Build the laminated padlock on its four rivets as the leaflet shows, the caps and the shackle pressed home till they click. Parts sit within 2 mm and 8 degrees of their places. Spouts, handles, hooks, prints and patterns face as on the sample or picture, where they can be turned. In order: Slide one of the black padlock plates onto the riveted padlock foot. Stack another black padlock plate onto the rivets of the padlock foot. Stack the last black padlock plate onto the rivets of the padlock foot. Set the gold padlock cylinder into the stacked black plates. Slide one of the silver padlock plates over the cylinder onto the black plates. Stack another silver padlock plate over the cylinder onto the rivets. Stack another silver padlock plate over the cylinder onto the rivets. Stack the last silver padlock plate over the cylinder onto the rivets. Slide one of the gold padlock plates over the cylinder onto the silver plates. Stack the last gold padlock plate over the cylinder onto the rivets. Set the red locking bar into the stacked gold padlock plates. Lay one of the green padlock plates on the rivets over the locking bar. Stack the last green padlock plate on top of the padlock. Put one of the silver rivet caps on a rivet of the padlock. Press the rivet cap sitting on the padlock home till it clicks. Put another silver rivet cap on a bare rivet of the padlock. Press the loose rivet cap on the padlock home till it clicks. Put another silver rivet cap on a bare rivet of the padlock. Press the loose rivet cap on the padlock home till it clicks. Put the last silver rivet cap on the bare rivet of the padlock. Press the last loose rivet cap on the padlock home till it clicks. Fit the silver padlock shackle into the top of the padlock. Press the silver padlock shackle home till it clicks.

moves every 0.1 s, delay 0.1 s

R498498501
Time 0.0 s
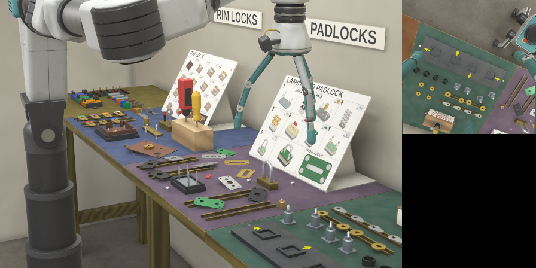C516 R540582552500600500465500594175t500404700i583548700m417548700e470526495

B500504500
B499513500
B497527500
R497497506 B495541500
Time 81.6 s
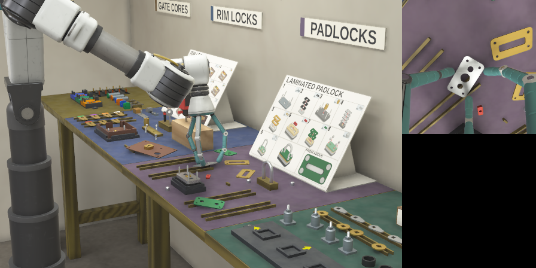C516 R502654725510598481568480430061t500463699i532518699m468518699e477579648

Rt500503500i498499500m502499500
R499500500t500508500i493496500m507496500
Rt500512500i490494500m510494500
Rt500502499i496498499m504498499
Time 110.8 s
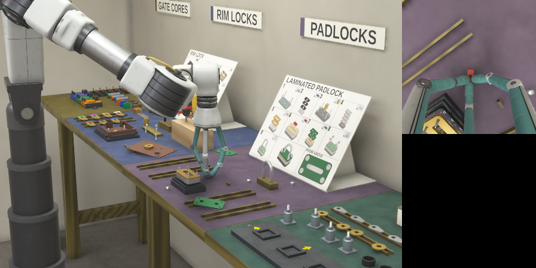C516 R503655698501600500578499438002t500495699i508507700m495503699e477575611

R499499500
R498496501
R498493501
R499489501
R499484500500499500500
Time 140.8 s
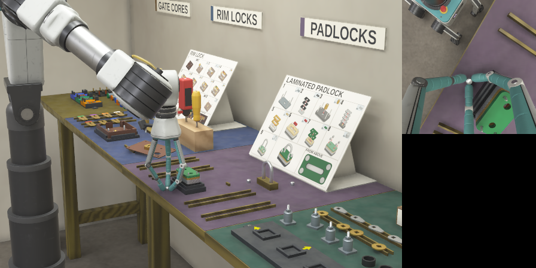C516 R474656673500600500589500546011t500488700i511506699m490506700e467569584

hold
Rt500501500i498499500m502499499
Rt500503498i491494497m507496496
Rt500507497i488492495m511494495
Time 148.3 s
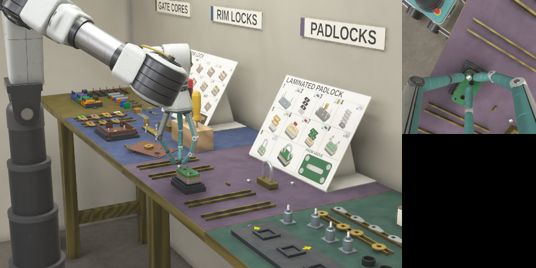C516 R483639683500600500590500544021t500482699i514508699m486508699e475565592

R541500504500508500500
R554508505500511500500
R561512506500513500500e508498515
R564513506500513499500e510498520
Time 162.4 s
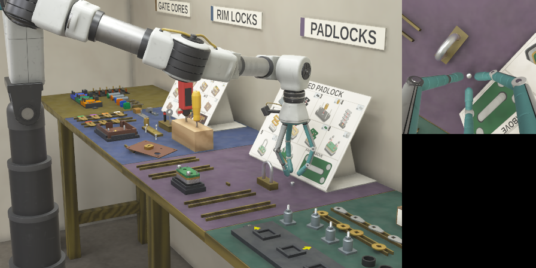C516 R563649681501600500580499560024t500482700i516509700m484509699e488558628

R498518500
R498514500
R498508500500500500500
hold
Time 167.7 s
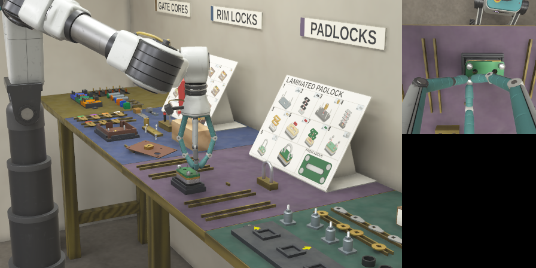C516 R495641672500600501505499600008t500491698i509505699m490506699e474556583

Rm509496497
hold
hold
R498500500501500499500
R498501500504500498500
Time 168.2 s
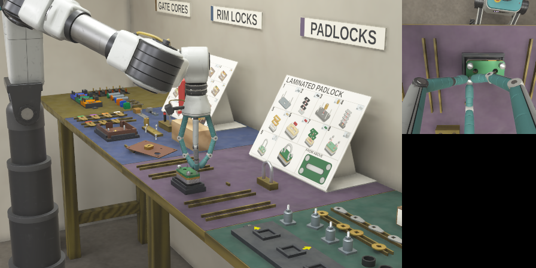C516 R495641672500600501505499600008t500491698i509505699m491506699e474556583

R497501499507500498500
R497501498509500497500
R497501498508500498500
R498503499
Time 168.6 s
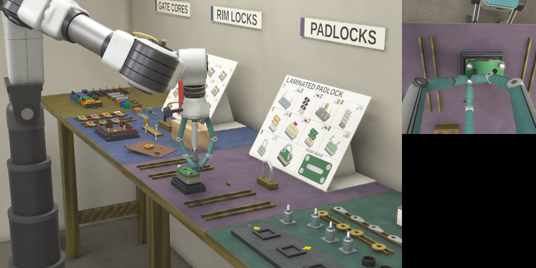C516 R495641672503600509505491599008t500491698i509505699m491506699e469555577

R498504501
R499505501
R499504501
hold
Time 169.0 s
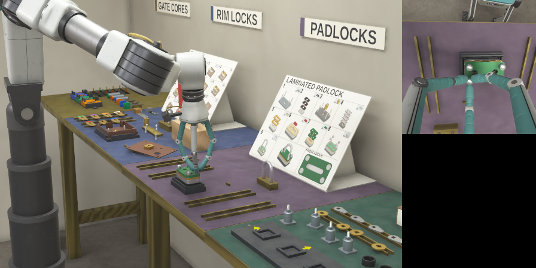C516 R495643672503599512505488599008t500491698i509505699m491506699e468556577

R498501501
Rt500504499i491497497m509495496
hold
hold
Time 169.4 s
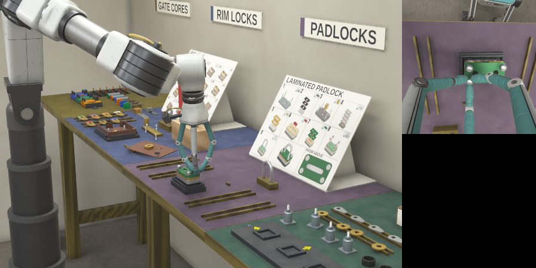C516 R495644672503599512505488599008t500491698i509506699m491506699e468556577

hold
Rt500503499i493497498m506497498
Rt500501499i498499499m502499499
Rt500499500i501500500m499500500
Rt500499500i501501500m499501500
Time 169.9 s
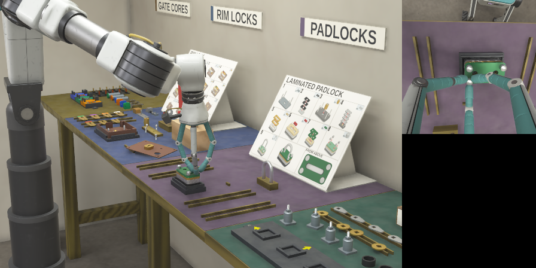C516 R494644672503599512505488599010t500490698i510506699m489506699e468556577

Rt500498500i502501500m499501500
Rt500498500m499501500
R499497501
R499491501t500498500
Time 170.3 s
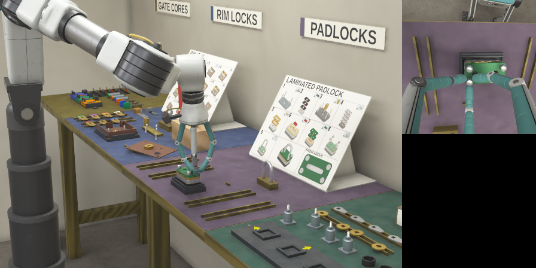C516 R494644672503599512505488599014t500488698i511507699m488507699e468556577

R499484501t500500501i499499501m501499501
R499486502497500500500t500502501i497498501m503498501
R500491503493500501500
R500498504491500502500t500505500i495497500m505497500
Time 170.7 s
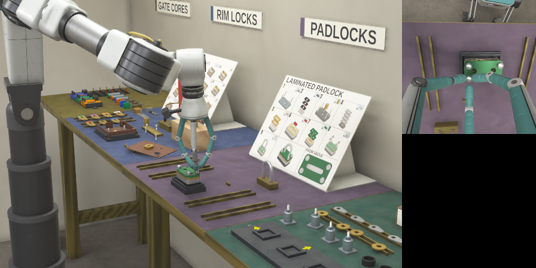C516 R494640672503599510505490599010t500489699i510506700m490506700e469555577

R500500504490500503500t500505500i495497500m505497500
R500500503t500505500i495497500m505497500
R499501502496500501500t500505500i496498500m504497500
R499504501t500504498i494496497m506496497
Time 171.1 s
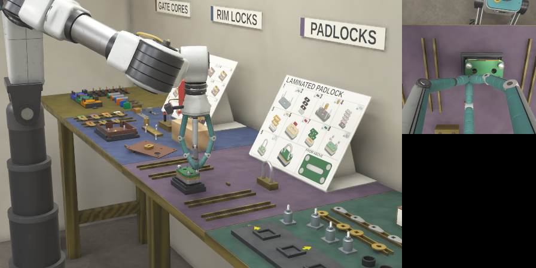C516 R495640673500600501505499600000t500494700i505503700m494504700e474556584

R498507500t500506498i492495497m508495497
R498508500i492495497m508495497
R498510500
R499512499t500508497i489494496m511494495
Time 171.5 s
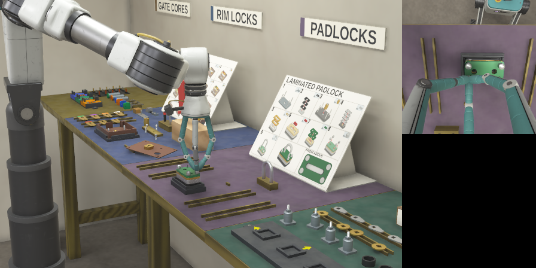C516 R495641673500600500505500600000t500494700i505502700m495503700e474557585

R499513499
R499514499
hold
R499509499
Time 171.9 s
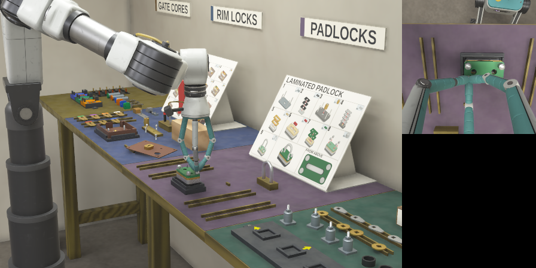C516 R495642673501600500505500600000t500494699i505502699m495503699e474557585

R499505498m511494496
R499499498t500505498i493496498m507496497
R499495498t500498500i500501500m500500499
R498494499t500494500i505503500m495503500
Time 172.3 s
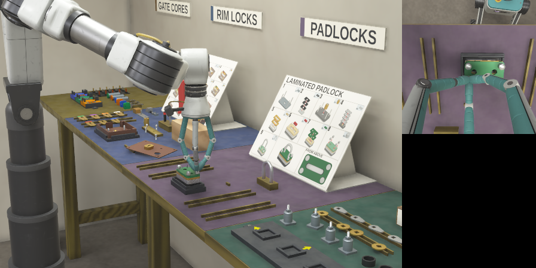C516 R495642673500600500505500600000t500495699i505503699m495503700e474557585

Rt500494500i506503500m495503500
hold
Ri502501500m498501500
hold
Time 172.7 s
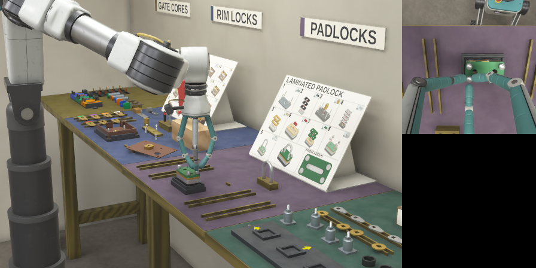C516 R495641672500600500505500600012t500488699i511506699m489506699e474557584

R499497501
R499489501
R499480501t500496500i503502500m497502500
R499474501t500493500i505503500m495503500
R499474501
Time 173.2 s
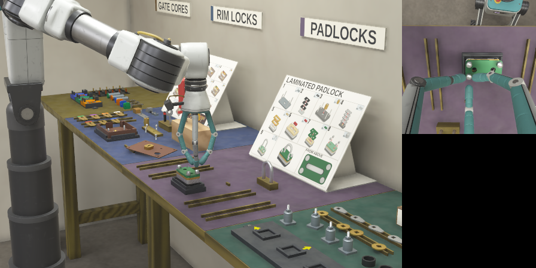C516 R495636672500600500505500600019t500484699i514508699m486508699e474555584

R498481501
hold
hold
hold
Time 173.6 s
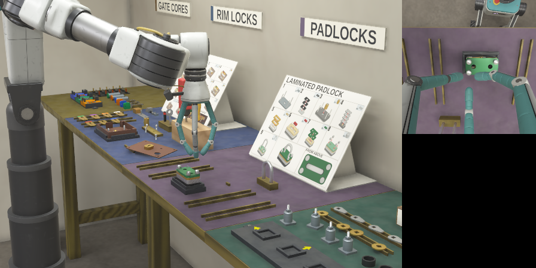C516 R495631672500600500505500600024t500481699i516509699m484509700e475553584

hold
R499499500 B501503500
Re500495497 B504512500
B508526500
B511539500
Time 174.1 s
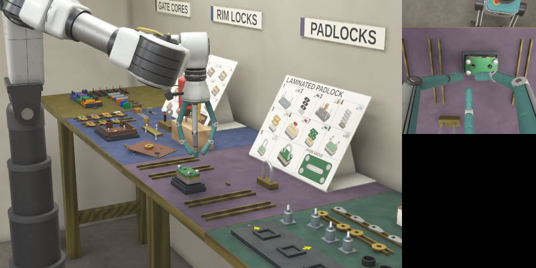C516 R495631673500600500505500600024t500481699i516509699m484509700e475553586

B514550500
B517558500
B518561500
B518561500
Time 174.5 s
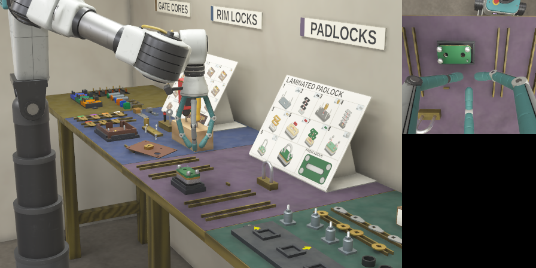C516 R493631694500600500505500600024t500481699i516509699m484509700e475552607

B517557500
B516551500
B513541500
B509530500
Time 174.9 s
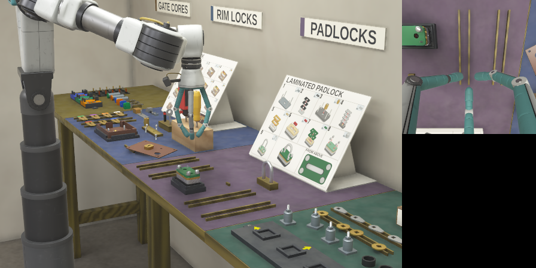C516 R491631723500600499505501600024t500481699i516509699m484509700e472552635

B505517500
hold
hold
hold
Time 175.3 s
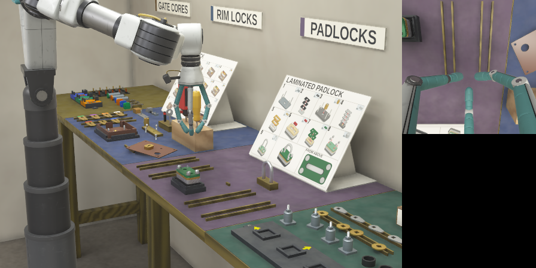C516 R491631729500600499505501600024t500481699i516509699m484509700e471551638

hold
hold
hold
R497498505
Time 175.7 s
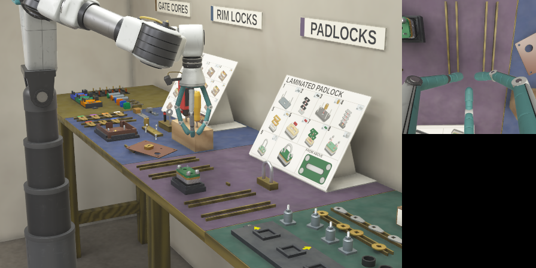C516 R492631727500600500505500600024t500481699i516509699m484509700e471552639

hold
hold
hold
R508498509500503500500t500498500i503502500m497502500
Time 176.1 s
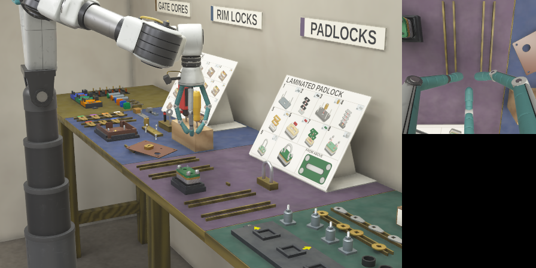C516 R491631729500600500505500600024t500481699i516509699m484509700e472552640

R518497519500506500500t500492500i508505500m492504500
R530496531500510500500t500490500i509506500m490505500
R538495538500512500500m493504500
R543494543500514500500
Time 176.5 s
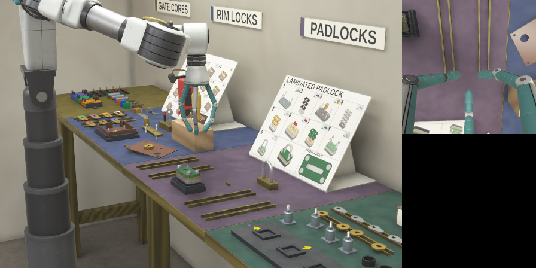C516 R497631734500600500511500599041t500473699i523514699m477513700e475553645

R545494545500514499500i501500500
R547494547500515499500
R547494547500515499500e517498555
R547494547500515499500e515495557
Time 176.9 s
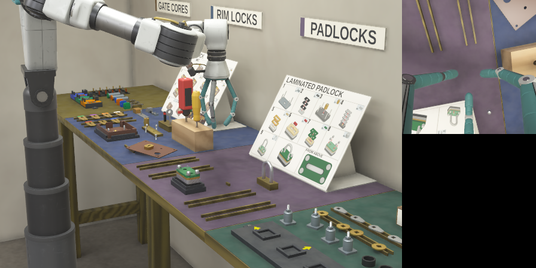C516 R515629751499600499530501595047t500470699i526515699m474515700e484554668

R547494547500515499500
R547494547501515499500
R545497545501514499500
R536509536501512499500
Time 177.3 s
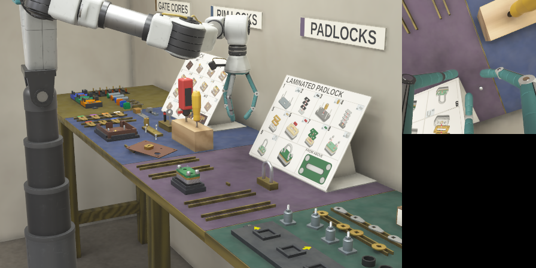C516 R532627767499600500547501588047t500470699i526515699m474515700e487552690

R525524525500508499500
R513536513
R505541505500502498500
R500538501
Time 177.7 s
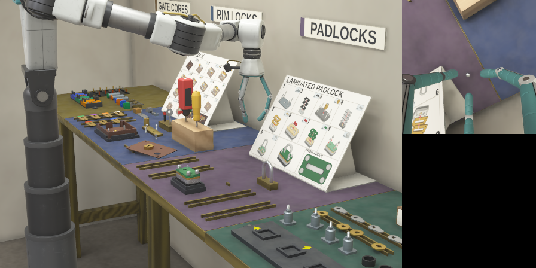C516 R540636775499600500555501584047t500470699i526515699m474515700e485556702

R499531500
R499518499
R498508500
hold
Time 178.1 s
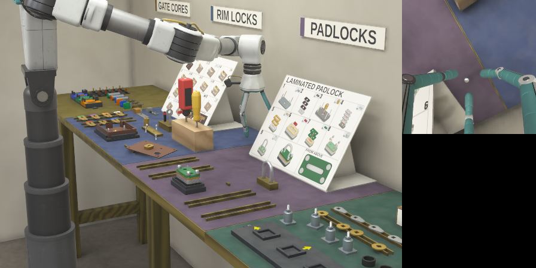C516 R541646775500600500555500583047t500470699i526515699m474515700e484560704

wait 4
R498498501
hold
hold
R500508501e499500506
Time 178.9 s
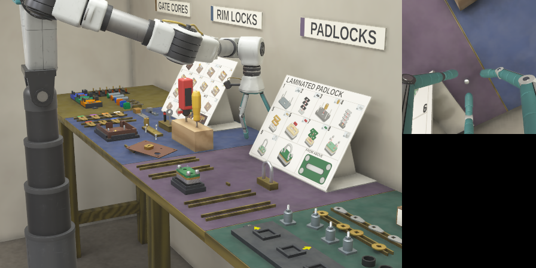C516 R541646775500600500555500583047t500470699i526515699m474515700e484560703

R501516500
R501521499
R500519499500499500500
R498515499
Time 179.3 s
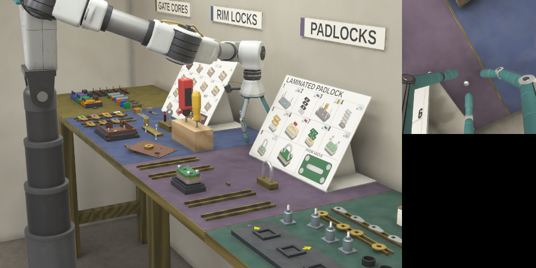C516 R541651775500600500555500583047t500470699i526515699m474515700e483561705

R495510500
R491506501
R487502501
R484500501
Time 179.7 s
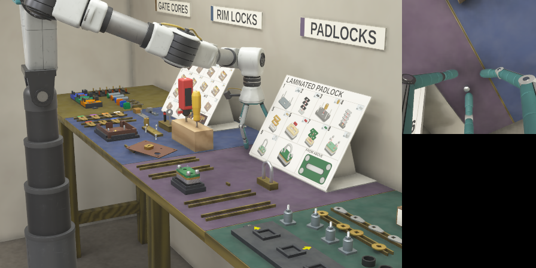C516 R540656775500600500554500584047t500470699i526515699m474515700e482564705

R483498501
R487498501
hold
hold
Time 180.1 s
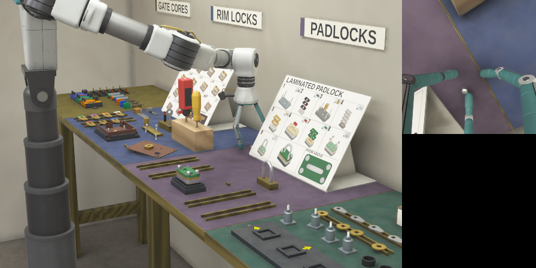C516 R535656775500600500554500584047t500470699i526515699m474515700e482565702

hold
R500496500
R501493500t500502500i498499500m503499500
R502486500500501500500t500508500i493496500m508496500
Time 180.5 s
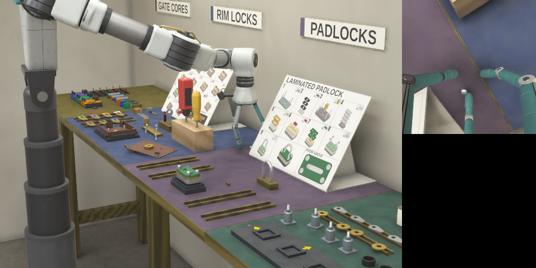C516 R535656775500600500554500584047t500470699i526515699m474515700e482565702

R502482500499503499500t500501500i499499500m502499500
R504483500497506498500t500505499i493496498m507496498
R507488500496509497500t500502500i498499500m502498500
R507496500495510497500t500503501i497498501m503498501
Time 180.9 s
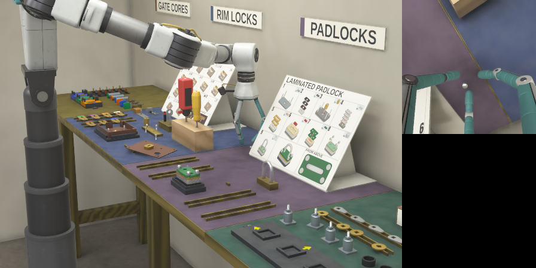C516 R537650775501600498558501581032t500477699i519511698m481511699e483562703

R506501500496508498500t500503501i498499501m502499501
R503502500498505499500t500501500i499499500m502499500
Rt500506499i493496498m508495498
R499499500500501499500t500502500i499499500m501499500
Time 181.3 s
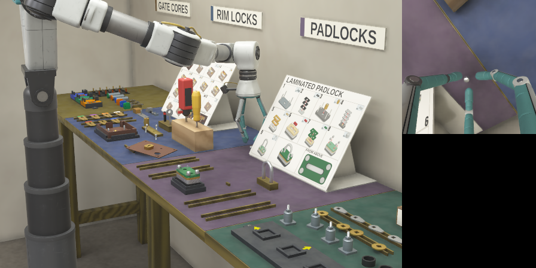C516 R539651775503600494565503576028t500479700i518510700m483510700e483562706

Rt500504499i496498499m504498499
Rt500499501i502501501m497502501
R499500500t500502501i499500501m500500501
R501506497t500502499i497499499m503498499
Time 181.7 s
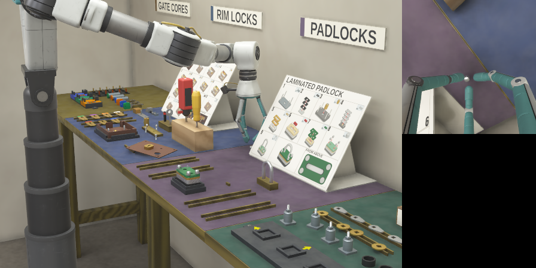C516 R539651775503600494565502576019t500483699i514508699m487508699e483562706

R503511494499500500500t500508498i490494497m511494497
R502515495t500501500i500499500m499500500
R501514497t500498501m496502501
R499509499
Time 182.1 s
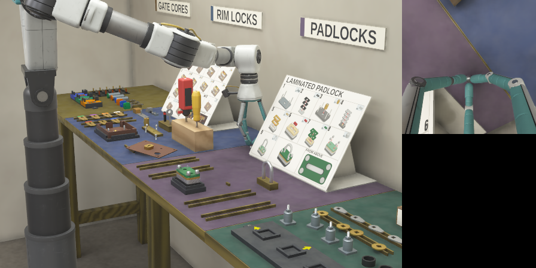C516 R541655773503600493566503575012t500487699i510506698m490506698e482564707

Ri501501501
Ri501501501
Rt500504501i497499501m503498501
Rt500504499i496498499m504498499
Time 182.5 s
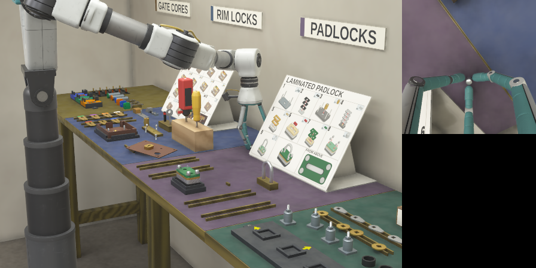C516 R541656773503600494565503576017t500485699i513507699m487507699e481564707

Rt500508497i490495497m510495496
Rt500507498m508495497
Ri492496498m508495498
Ri492496498
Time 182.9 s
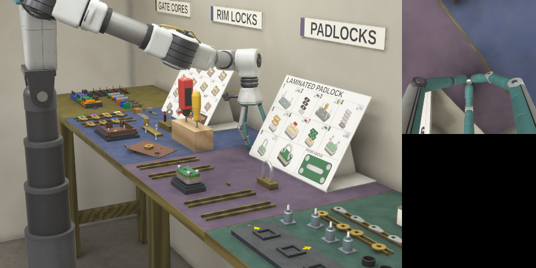C516 R541656773503600494565503576008t500490698i509505698m491505698e481564707

Rt500506498m508495497
Rt500505498i493496498m506496497
Rt500504498i495497498m505496498
Rt500503499i496498499m504497499
R499498500t500505498i493496497m507495497
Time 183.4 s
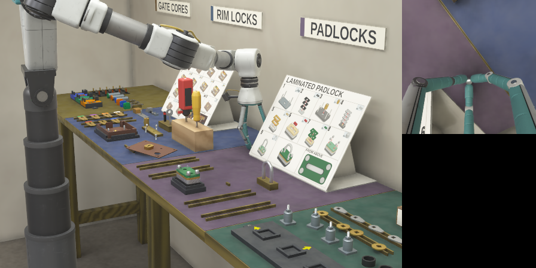C516 R541656773503600493565503576008t500490699i509505699m491505699e481564707

R499496501t500506498i492496497m508495497
R499493501e502494500
R498490502
R498485501
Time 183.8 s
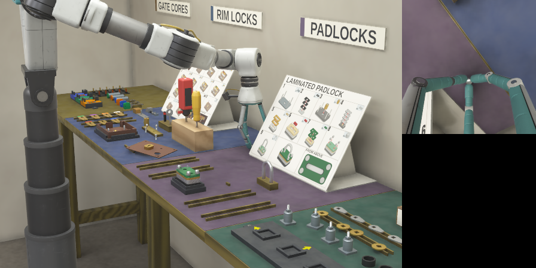C516 R541655773503600493565503576008t500490698i509505698m491505699e482564707

R498480501
R498471501
R498462500
R498454499
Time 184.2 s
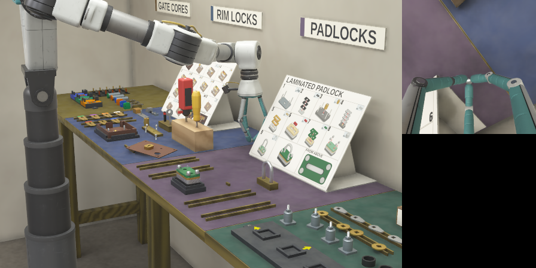C516 R541648773503600494565503576008t500490698i509505698m491505699e483561705

R497451497
R491457488500497500500e508482475
R482471473500494500500
R472487458500491501500
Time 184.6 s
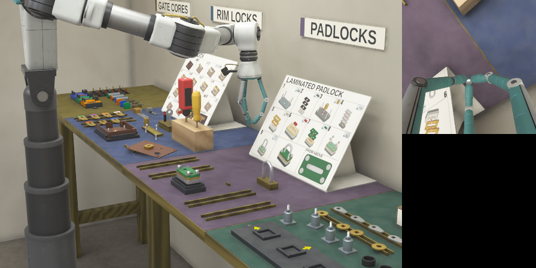C516 R539633771504600494564502577008t500490698i509505698m491505699e486555699

R468497449500489501500
R466502446500488501500
R466504446499488500500
R466505447499488500500
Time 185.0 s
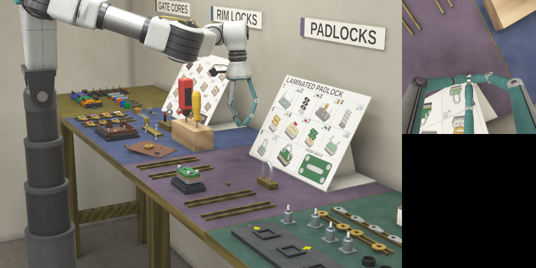C516 R528632751505600495552502585008t500490698i509505698m491505699e484555672

R466505447499488501500e484495441
R466505447500489501500
R466505447500489501500
R466505447500489501500
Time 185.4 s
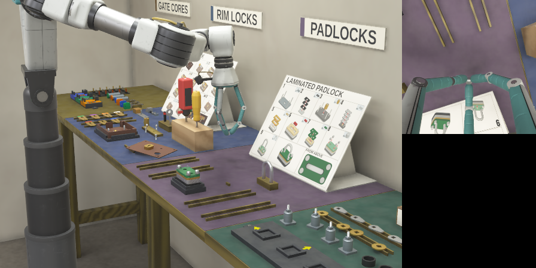C516 R516634732506600495540502592008t500490698i509505698m491505699e478554651

R466504447499488500500
R466505447499488500500
R466504447499488500500i492495497m508494497
R466505447500488501500
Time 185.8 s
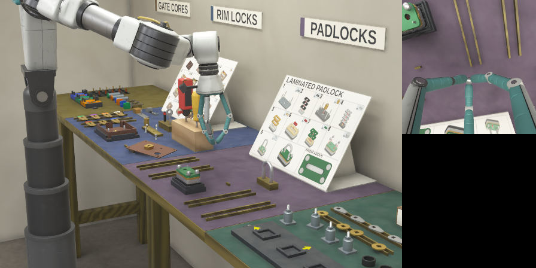C516 R506636716507600496528502596008t500490698i509505698m491505699e470552637

R466504447500488501500
R467505448500489501500
R469504450499489500500
R473505458499491500500
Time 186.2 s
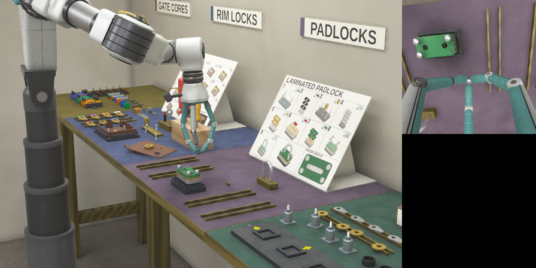C516 R495638698507600497514502599007t500490699i508504698m491505699e456546620

R478506468499493500500
R485506480500495501500
R493503490
R497501497500499500500
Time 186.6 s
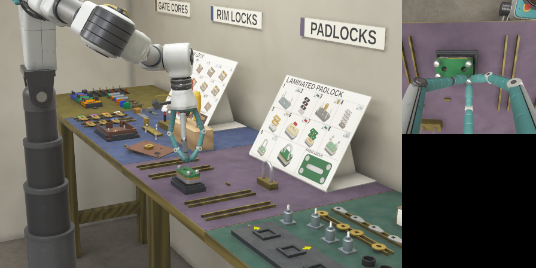C516 R488640687507600497506503600007t500490699i508504698m491505699e446540611

R499499500
hold
hold
R499499501501500500500
R498500501502500500500
